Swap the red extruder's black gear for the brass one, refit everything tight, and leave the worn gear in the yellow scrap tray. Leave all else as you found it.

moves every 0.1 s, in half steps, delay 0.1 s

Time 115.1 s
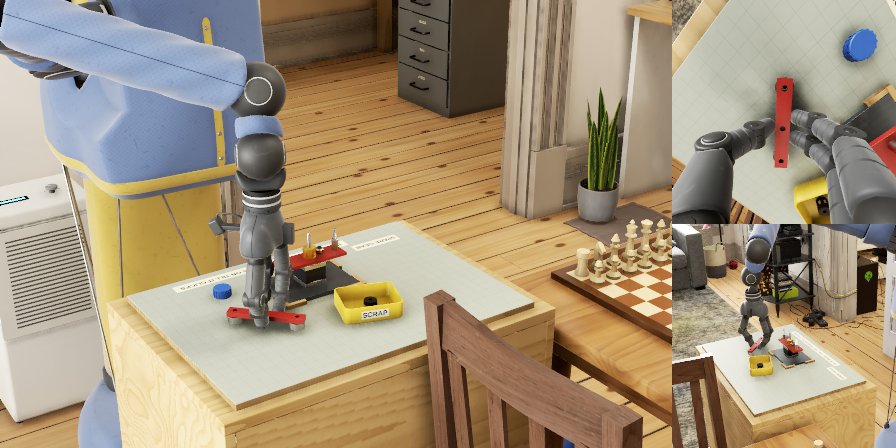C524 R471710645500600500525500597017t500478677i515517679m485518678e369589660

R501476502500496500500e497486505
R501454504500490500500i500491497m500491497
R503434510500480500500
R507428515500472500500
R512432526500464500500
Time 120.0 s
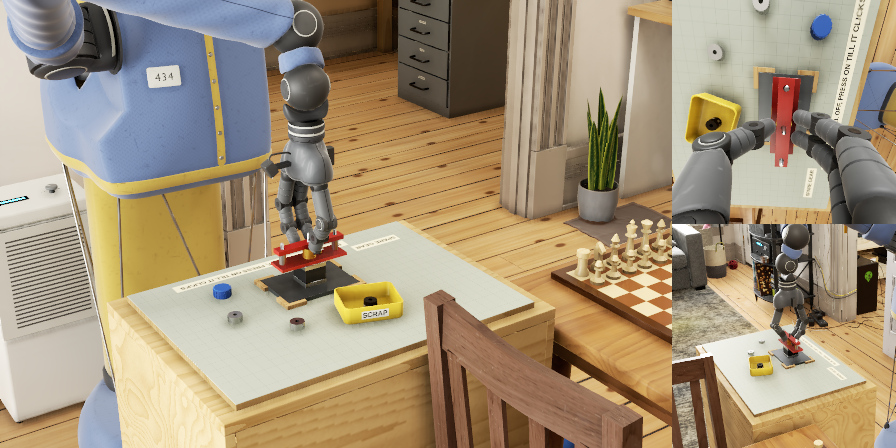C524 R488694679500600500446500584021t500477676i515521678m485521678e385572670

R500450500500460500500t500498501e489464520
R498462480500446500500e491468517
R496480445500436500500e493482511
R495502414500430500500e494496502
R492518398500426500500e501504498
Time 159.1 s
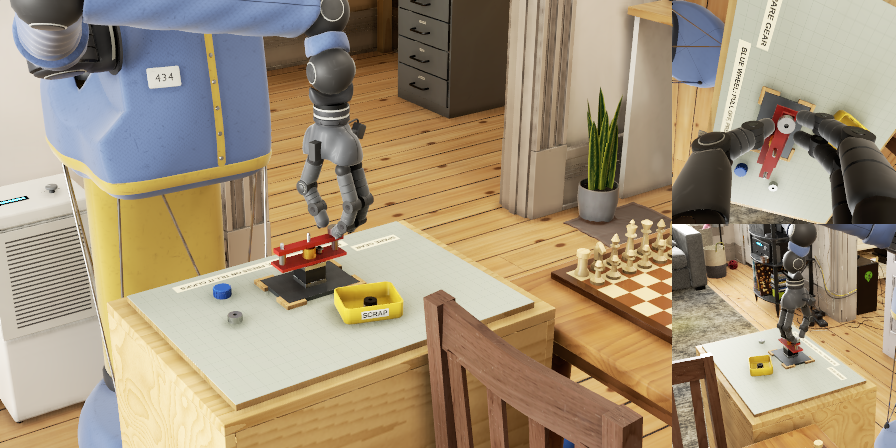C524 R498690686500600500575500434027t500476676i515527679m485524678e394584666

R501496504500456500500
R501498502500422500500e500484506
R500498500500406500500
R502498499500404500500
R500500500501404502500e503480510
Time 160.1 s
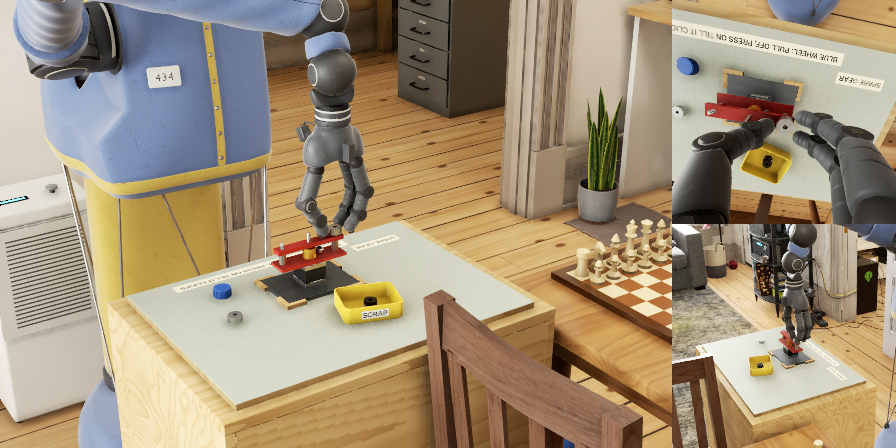C524 R498690686500600500572500569025t500476677i515523678m485523678e395575670

R502500501501418502500t500505500i500494500m500495500
R502496501500456500500t500505500i500494500m500495500
Rt500500499i500494500m500495500
Ri500499500m500498500
R501498504t500510496i500492496m500493497
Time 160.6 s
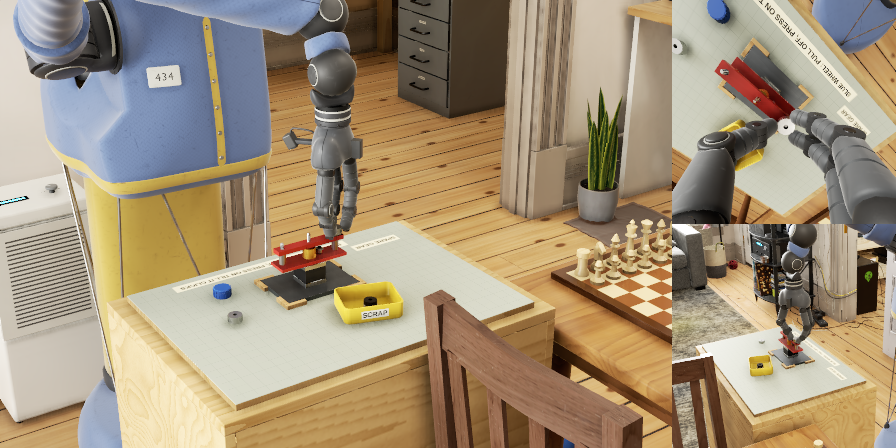C524 R499690686500600500533500594015t500480677i515517679m485517679e395570673

R501498504498512501500t500521492i500485493m500487494
R501498502498534501500t500528487i500479490m500480491
R499498504500550500500m500482492
R499498504500558500500t500524488i500479491e497518490
R501500504500560500500t500523489e500500500
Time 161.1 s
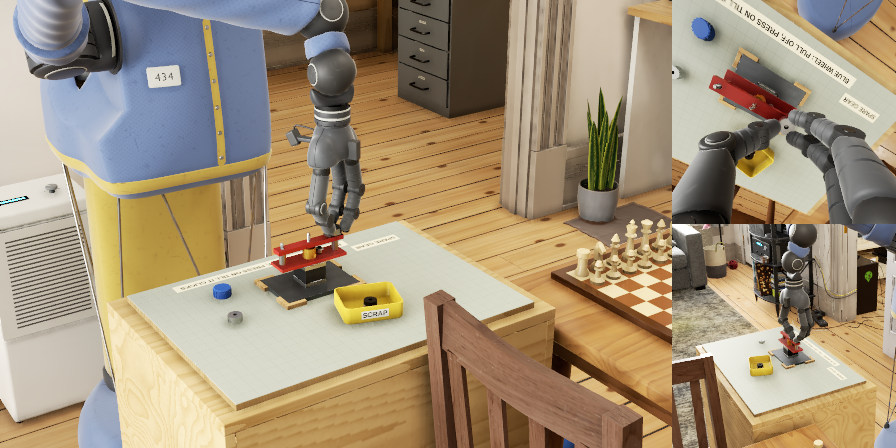C524 R498690686500600500556500583006t500485674i515514677m485514677e395572672

R499504504500560500500t500514494i500485494m500486494e502488508
R499506504500560500500
R499506504500560500500t500516492i500485492m500485493e498514492
R499506504500560500500
R499506504500560500500e496520489
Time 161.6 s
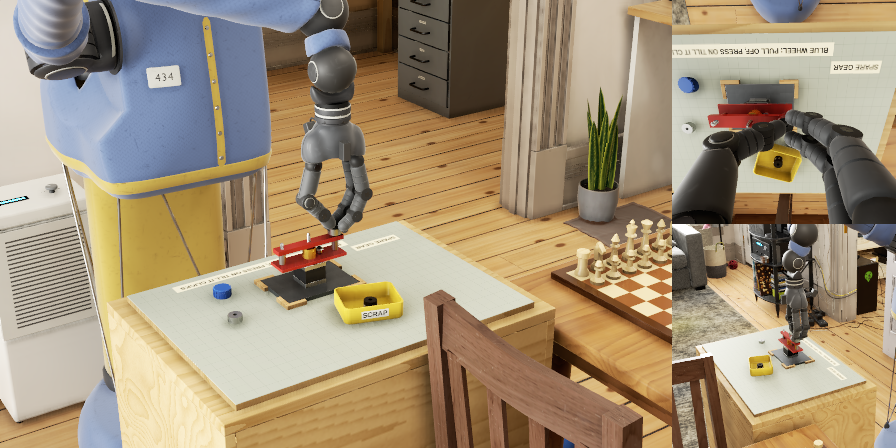C524 R498689686500600500591500542000t500491672i515511677m485512676e396571673

R499506504499554498500e498502499
R501498502500500500500e499504498
hold
R501498502
hold
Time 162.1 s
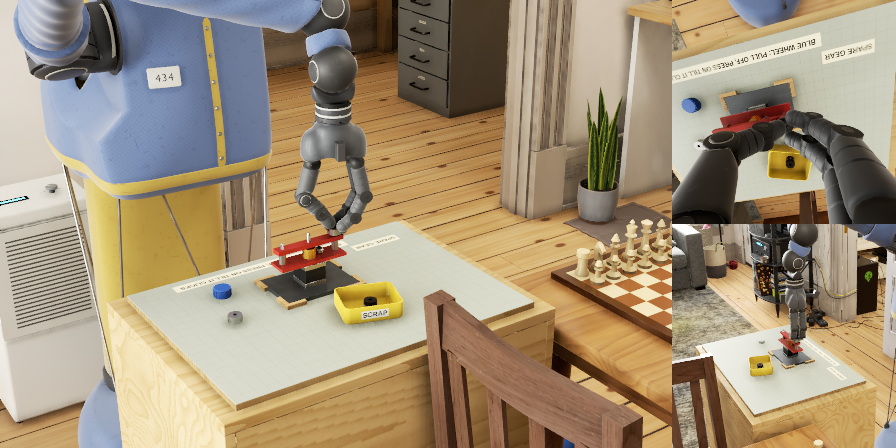C524 R498689686499600500596501527000t500491672i515511677m485511676e396572672

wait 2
Rt500513494i500487494m500488494
R501496502499498498500t500502499i500496498m500497498
R501482502499490498500t500487503i500509501m500509501
R498468501500480500500t500483504i500513502m500513502
R487466491500464500500t500484504i500514502m500513502
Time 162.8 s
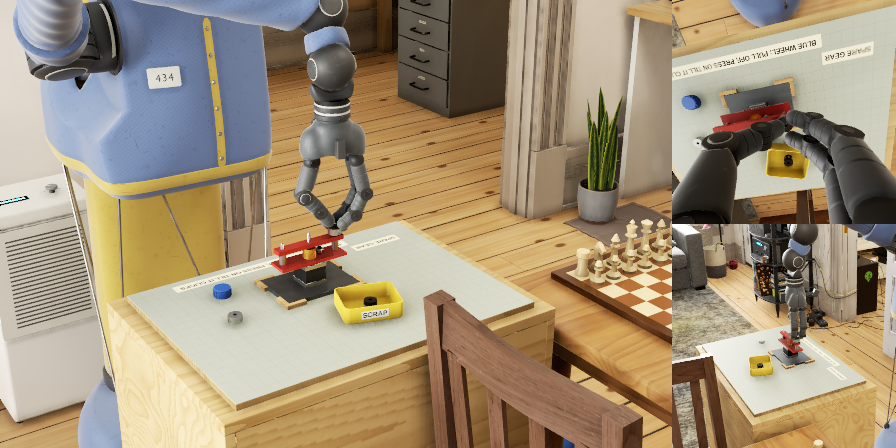C524 R498688686500600499596500529000t500489673i515512676m485512676e395572672

R474474477500450500500t500492502i500507501m500507501
R452486452501434502500t500498500e450480501
R435496436501424502500e439480500
R428504430501418502500e432484498
R429504432501418502500e436490496
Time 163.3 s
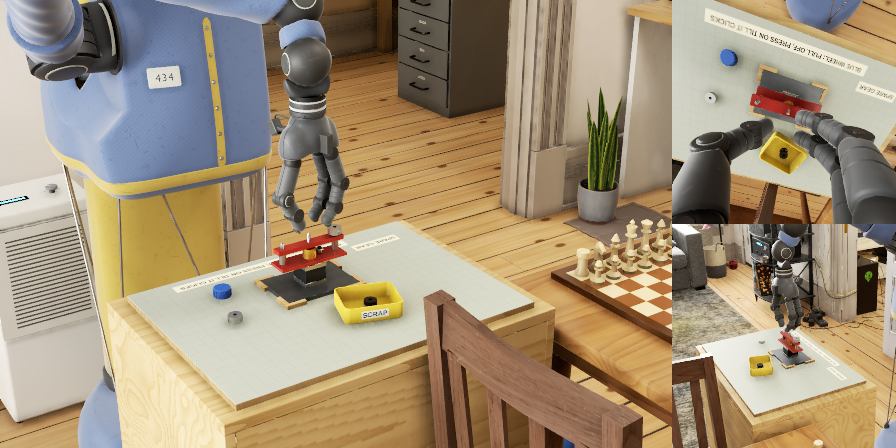C524 R487684674500600500564500577027t500475676i515524678m485524678e384565673

R434506434501418502500e443490499
R437504438500418500500e446488502
R440506441498418501500e453490504
R444508448498416501500e464492505
R452512452499412502500e472492504
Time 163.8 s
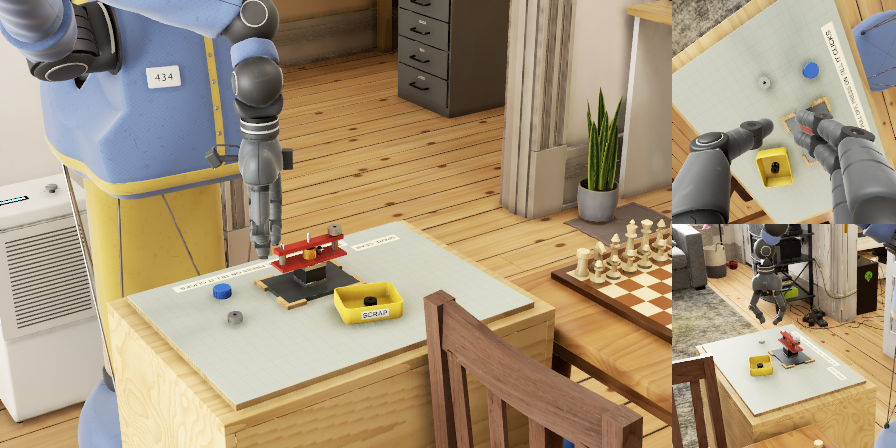C524 R469686657501600500493500600027t500475676i515524678m485524678e368562674

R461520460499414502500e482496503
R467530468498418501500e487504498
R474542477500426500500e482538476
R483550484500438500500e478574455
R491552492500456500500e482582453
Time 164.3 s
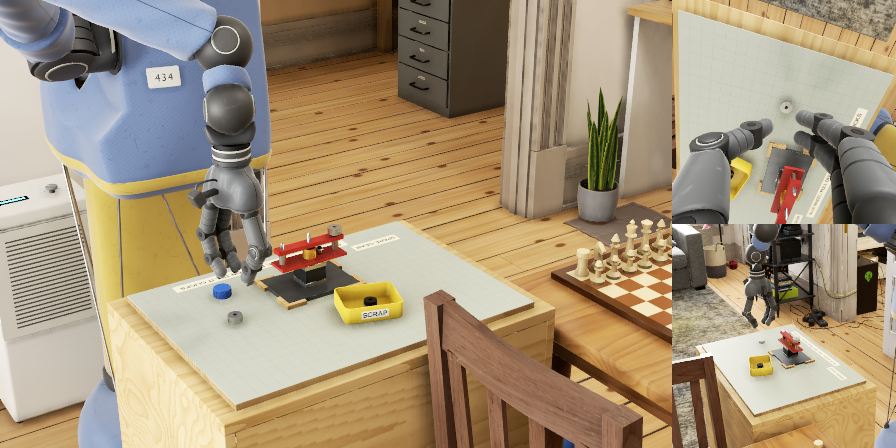C524 R460693648500600500431500573027t500475676i515524678m485524678e362563673

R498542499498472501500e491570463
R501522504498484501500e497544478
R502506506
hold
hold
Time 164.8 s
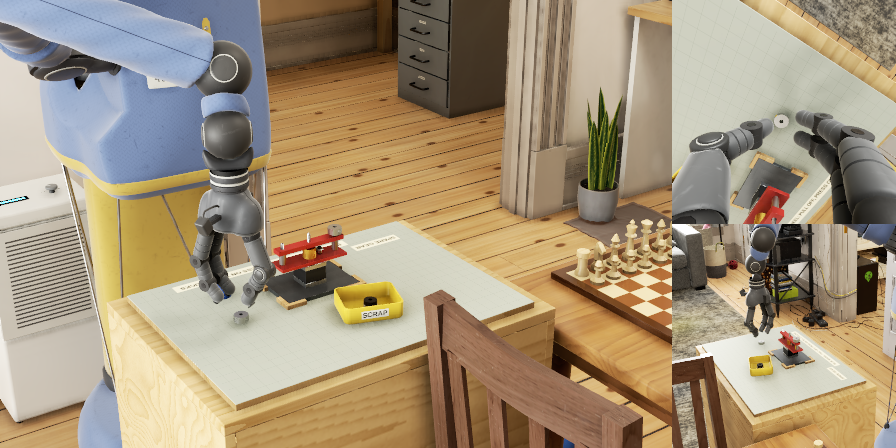C524 R459703647500600500416500554027t500475676i515524678m485524678e359576666

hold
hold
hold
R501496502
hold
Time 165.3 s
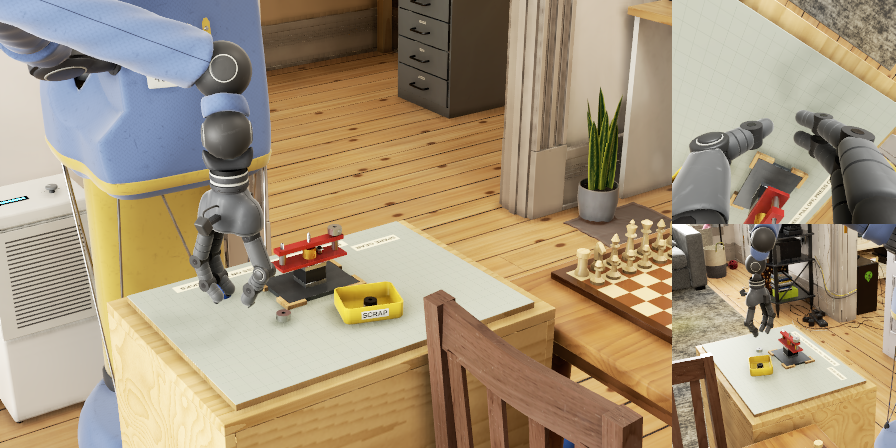C524 R459703647500600500416500554027t500475676i515524678m485524678e359576666

hold
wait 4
R520498502500496500500
R541498504500490500500
R567498509501484502500
R581498511500480500500
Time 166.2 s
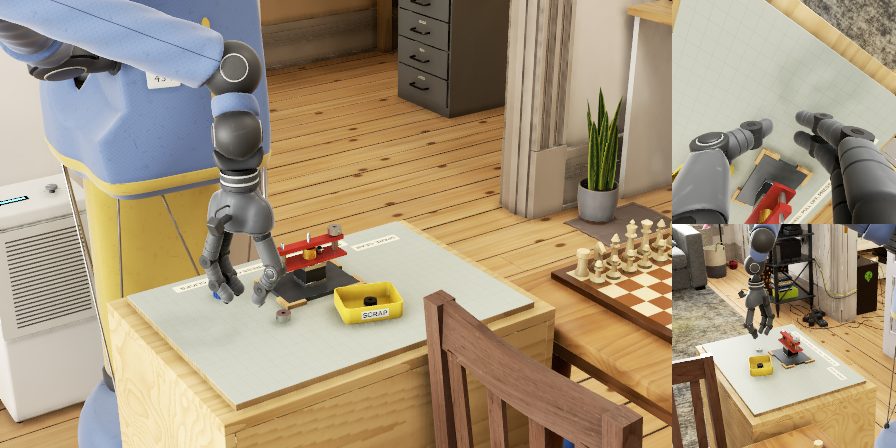C524 R464702647500600500413500550027t500475676i515524678m485524678e363576666

R574498509498482501500
R550496506498486501500e552498505
R526496504e526498503
R507496504499498498500
hold
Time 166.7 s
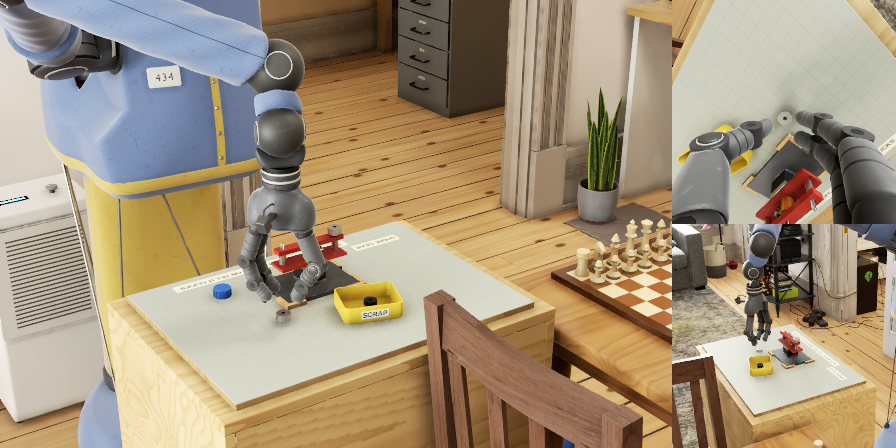C524 R478702648499600500408500539027t500475676i515524678m485524678e378575667

hold
hold
hold
hold
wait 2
R501516502
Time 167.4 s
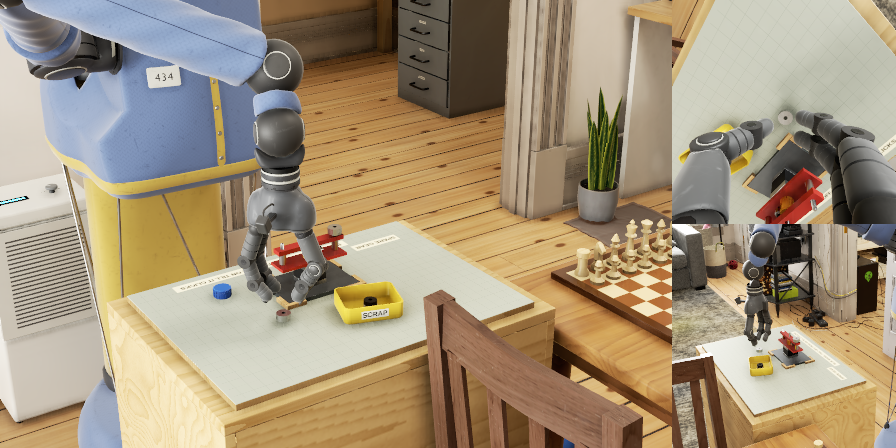C524 R478702648500600500408500539027t500475676i515524678m485524678e378576667

R501536502t500503500i500495500m500496500
R501542502t500504500m500495500
R501536502i500495500
R501518502t500504501i500494500m500495500
R499504502t500504500i500495500m500495500
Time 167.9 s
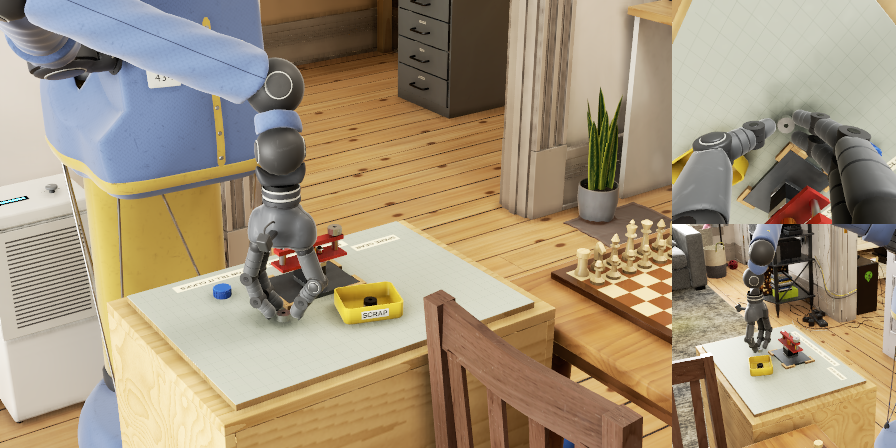C524 R478711648500600500408500539020t500478676i515520678m485520678e379581665

Rt500504500i500494500m500495500
Rt500501500i500494500m500495500
Ri500499499m500499499
Rt500505498i500498498m500498498
R501494502500496500500t500508497i500497498m500496498
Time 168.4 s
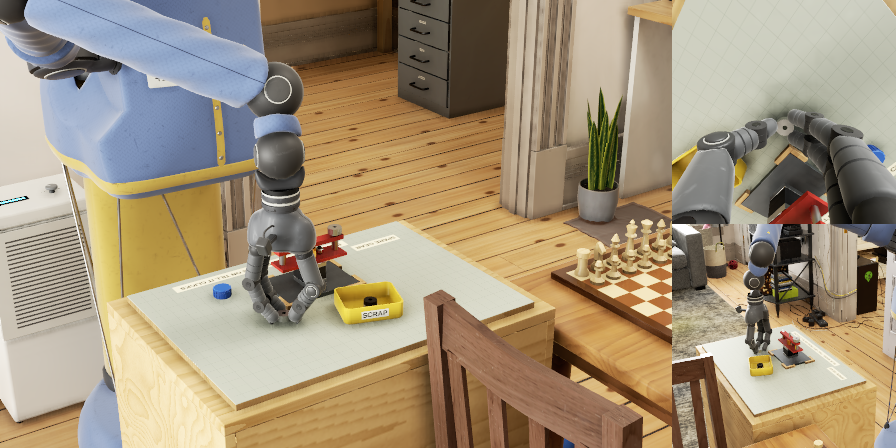C524 R478711648500600500408500539013t500480677i515514679m485516678e379581664

R501480502500480500500t500509496i500495498m500495498
R501462504500460500500t500508497m500494498e505470515
R502442506500438500500i500494498e504450526
R501430510501424502500
R500428519501412502500
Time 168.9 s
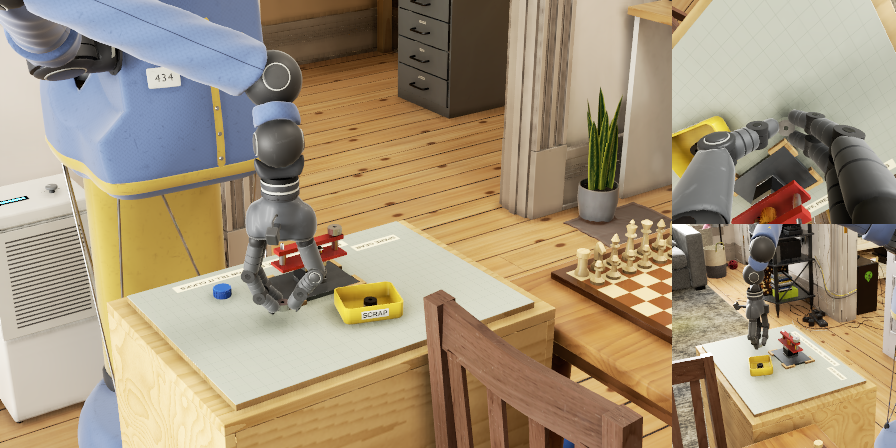C524 R478705648500600500401500512011t500482676i515514678m485516678e379574668

R500434527501402502500
R499442538501396502500e502438539
R497448551501394502500e503436543
R499454565502396501500e500440542
R497462574502400501500e498454534
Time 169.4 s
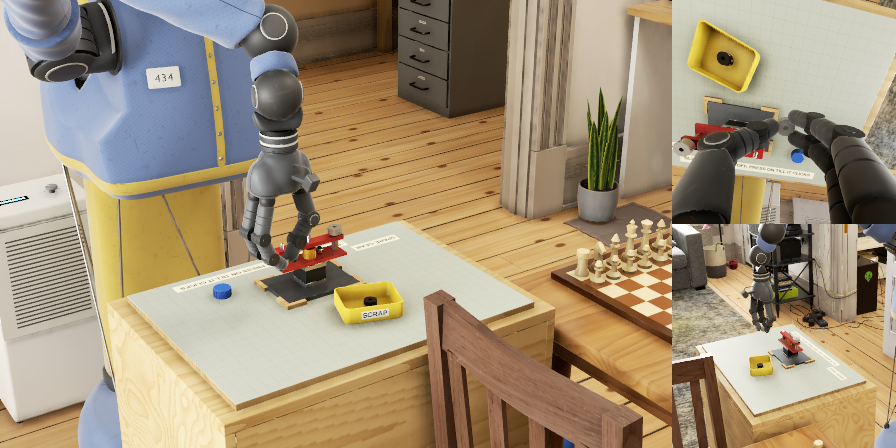C524 R478689656500600499429499429011t500482676i515514678m485516678e379556678

R497476572502406501500e488484510
R497492559500416500500e492498502
R497510539501432502500
R501516525502448501500
R504512511502470499500
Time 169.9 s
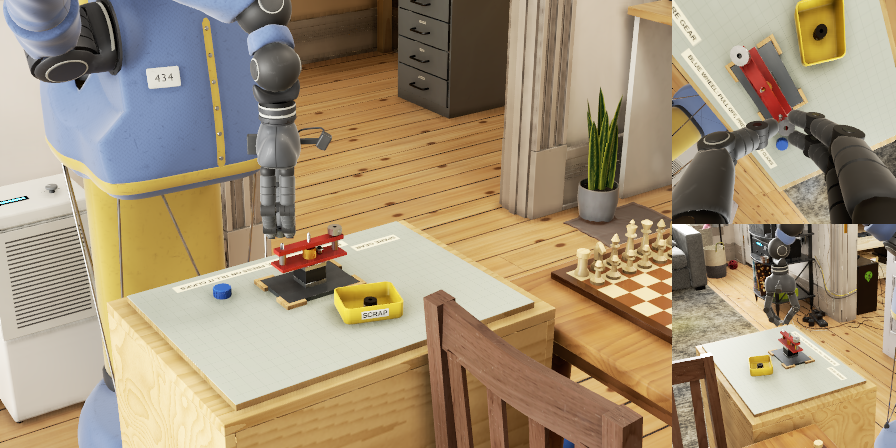C524 R477685672500600499503499400011t500482676i515514678m485516678e378549684

hold
R499498502
hold
hold
hold
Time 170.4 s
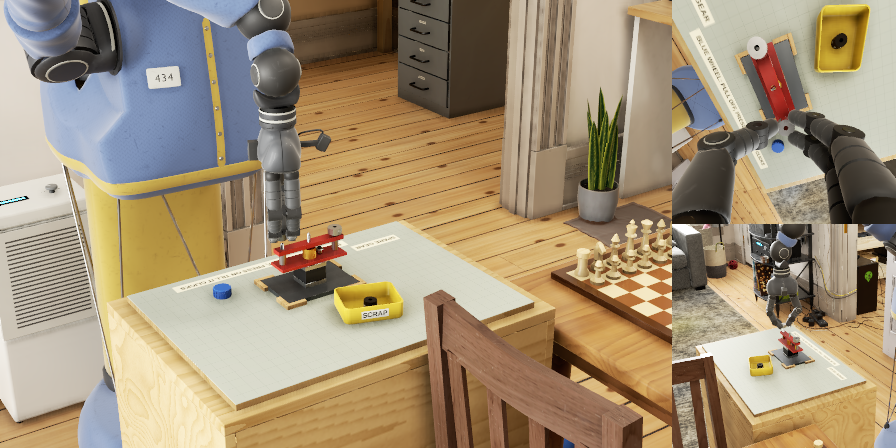C524 R477686673500600500516500401011t500482676i515514678m485516678e378549684

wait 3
R501500504
R501502504
R499504504
R499504504
R501506502
R501506502
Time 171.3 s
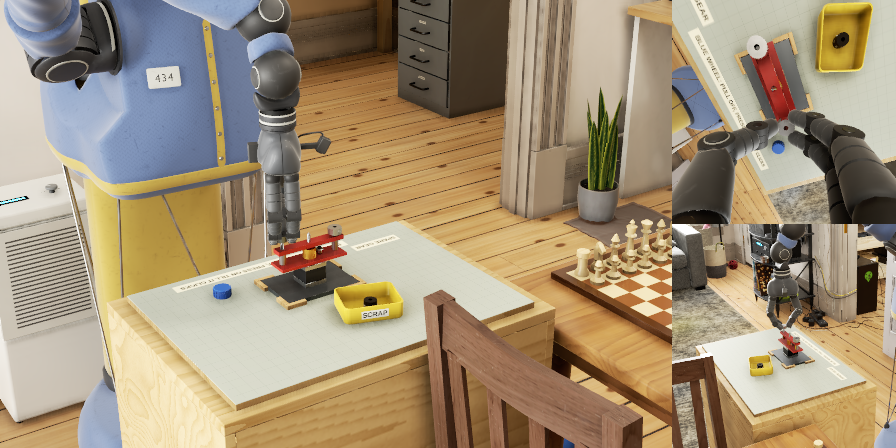C524 R477688673500600500516500401011t500482676i515514678m485516678e378550683

R501504504
R501504504
hold
R499500502
hold
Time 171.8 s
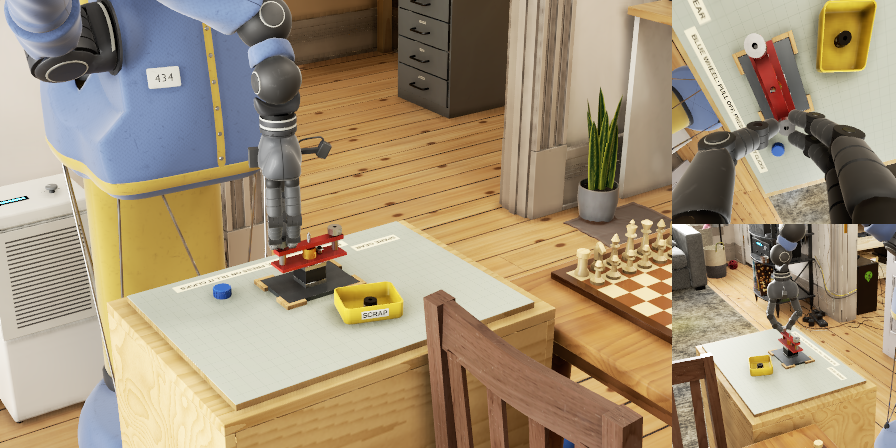C524 R477690673500600500516500401011t500483676i515515678m485517678e379551683

hold
R501498504500540500500
R501498504500582500500
R503500503500598500500e497528478
R503500503498600501500
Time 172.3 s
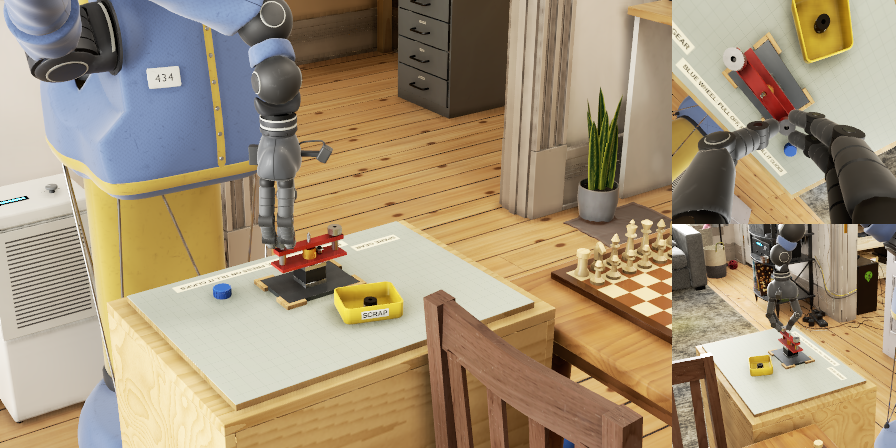C524 R477690673501600500478500402011t500483676i515515678m485517678e378554680

R501498504498600501500
R501498504500600500500
R501498502500600500500e494530479
R501498502500600500500
R501498504498600501500
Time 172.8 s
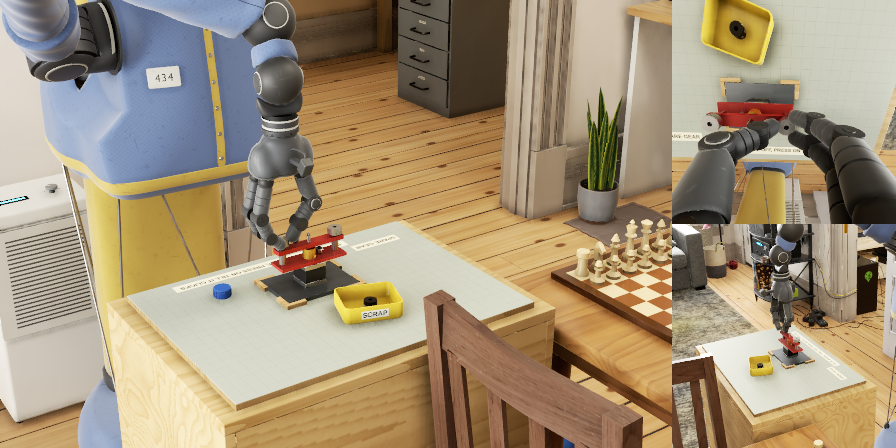C524 R478690673500600500410500457011t500483676i515515678m485517678e376560675

R501498504498600499500e494530481
R499498502499600498500
R499498502500600500500e495528483
R499498502500600500500
R501498504500600500500
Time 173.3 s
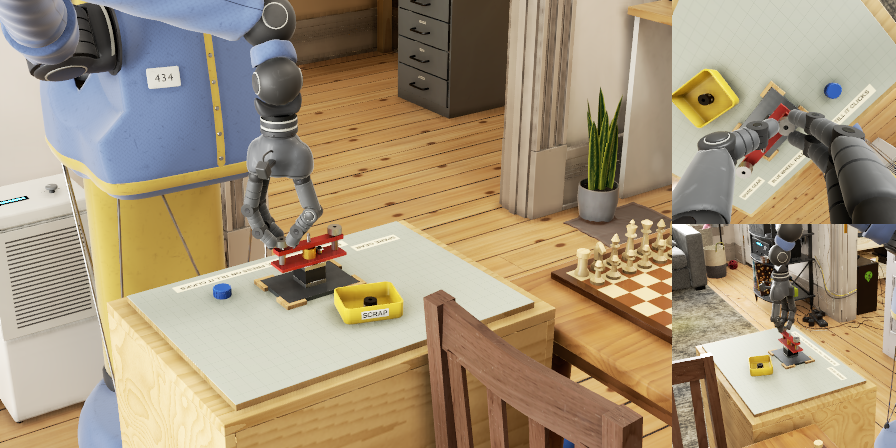C524 R477690672500600500411500545011t500482676i515514678m485516678e374567671

R499498502500600500500e495528485
R499498504500600500500
R499498504498600501500
R499498502500598500500e496524487
R501498502500598500500
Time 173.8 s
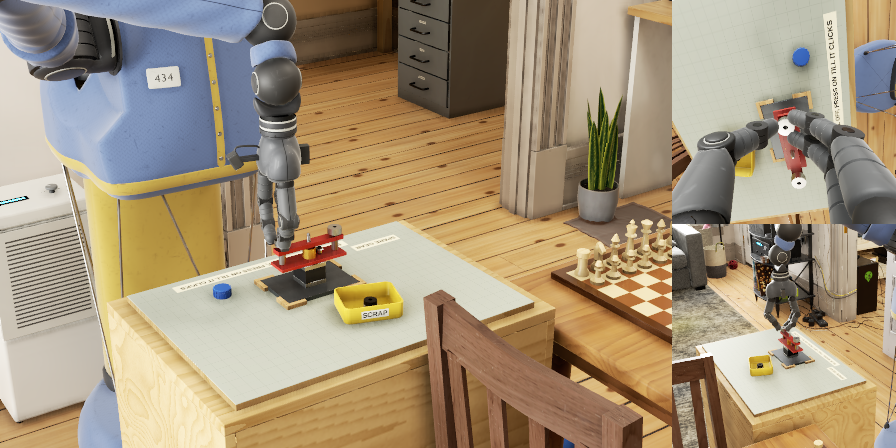C524 R477690672500600500481500598011t500482676i515514678m485515677e372574667

R499498504499600498500
R499498504498600499500e494526487
R499498504500598500500
R501498504500598500500e499522490
R501498504500598500500
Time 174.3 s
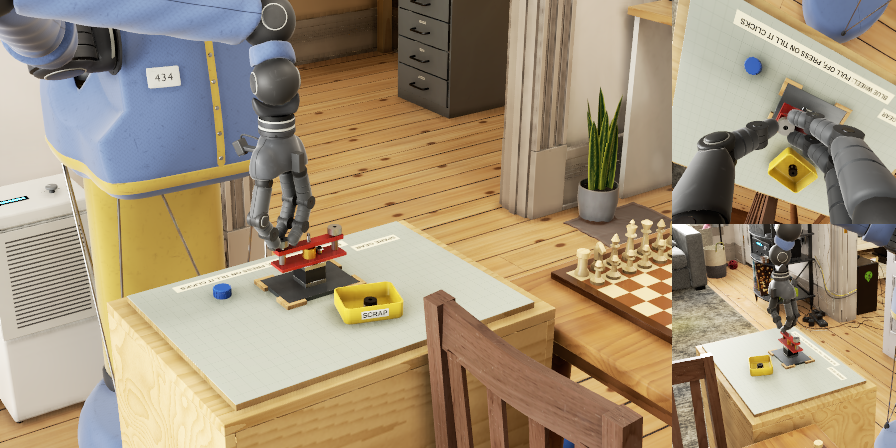C524 R476690672500600500566500575011t500482676i515514678m485516677e371579664

R499498504500596500500
R501498504499594498500e497508497
R501498504499592498500e499482509
R501496504498594501500
R501498504500598500500t500505498i500496498m500496499e498512494
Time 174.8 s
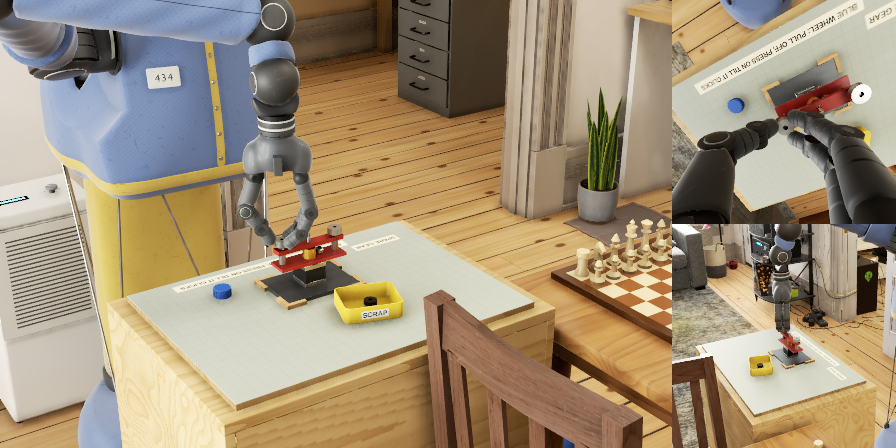C524 R476690672500600500600500506011t500482676i515514678m485516677e371581664

R501498504499600498500t500502500i500499500m500499500
R501498504499598498500t500499500i500501500m500501500
R501498504500572500500t500498500i500502500m500502500e500516494
R501498504500534500500t500497500i500503500m500503500
Rt500496500i500504500m500504500
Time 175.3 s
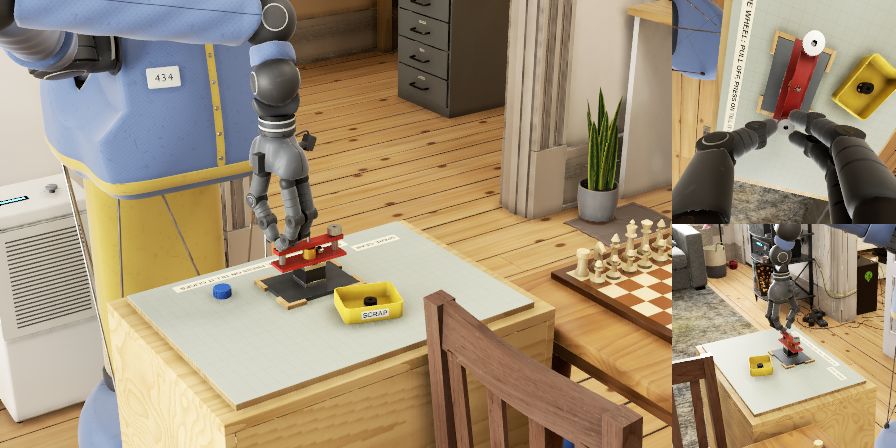C524 R476690673500600500569500428015t500480676i515516678m485518678e371584662

Rt500495500i500508500m500505500
Rt500498500i500506500
Rt500499500
R501498502498476501500i500501500
R501498502500436500500
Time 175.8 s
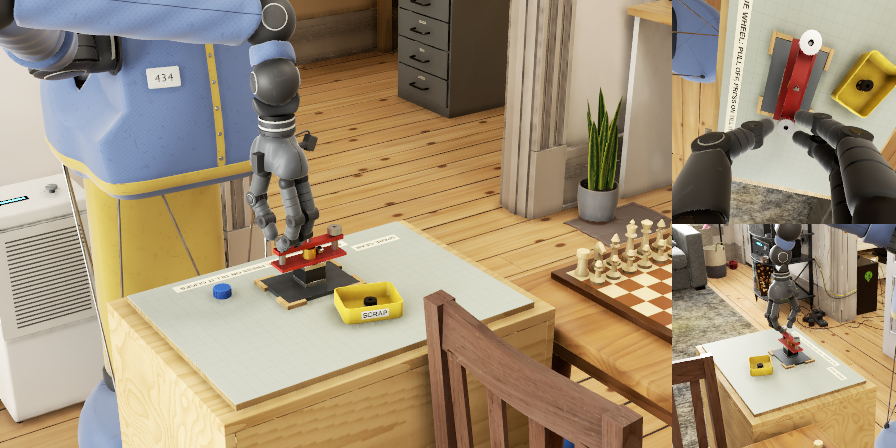C524 R476690673500600500570500428025t500476676i515523678m485523678e371584662

R499498502501410502500e502486506
R498496501501404502500
R500496500500404500500e500482508
R500498500500404500500
R500498500500404500500
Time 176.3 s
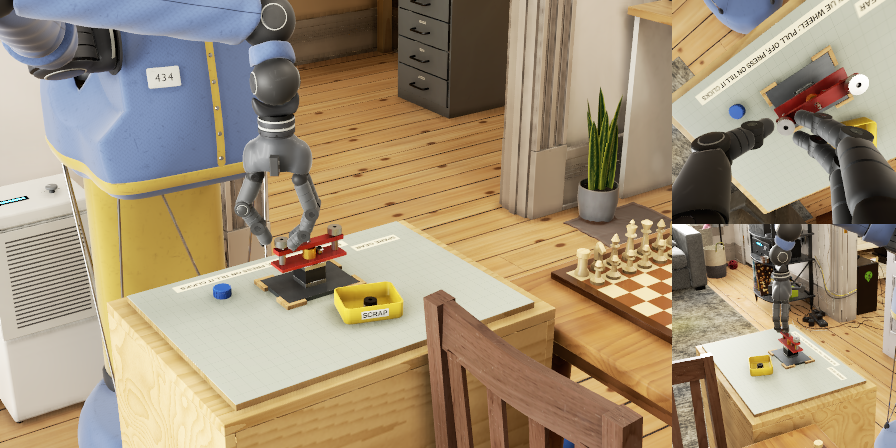C524 R476690672500600500600500502025t500476677i515523678m485523678e371580664

R502496501500404500500e505482509
R502498501501402502500
R502496501501404502500
R502498501500404500500e503482510
R502496501500404500500
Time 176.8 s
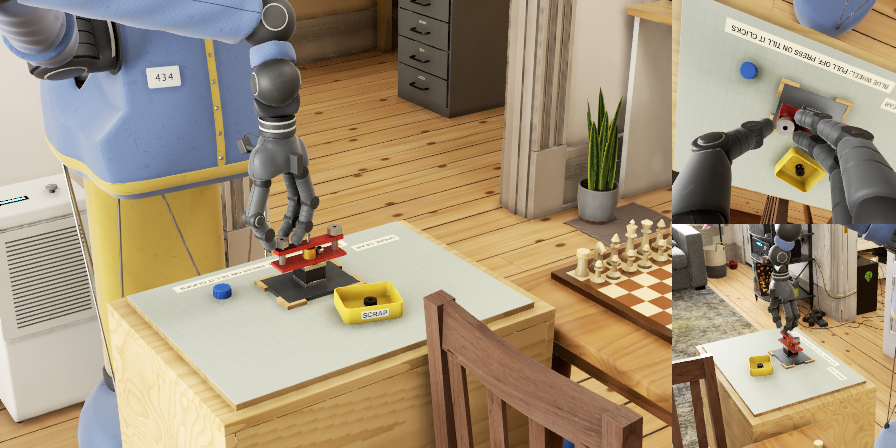C524 R476690672500600500561500579025t500476677i515523678m485523678e372575666

R503496503500402500500
R502498501500400500500e505480511
R502498501500400500500
R503496503501400502500
R504498505501400502500e510478514
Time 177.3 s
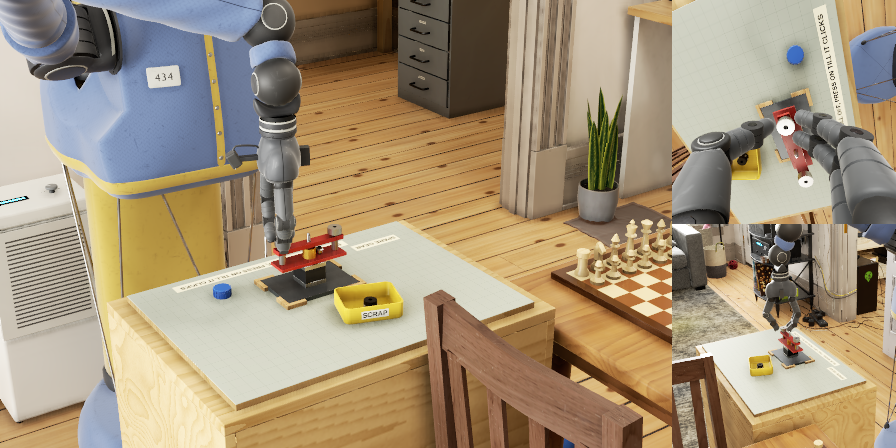C524 R477690672500600500474500597025t500476677i515523678m485523678e373569670

R504498505500400500500
R502496506500400500500e507476517
R501496504500398500500
R501496504500398500500
R502498506500400500500e509478516
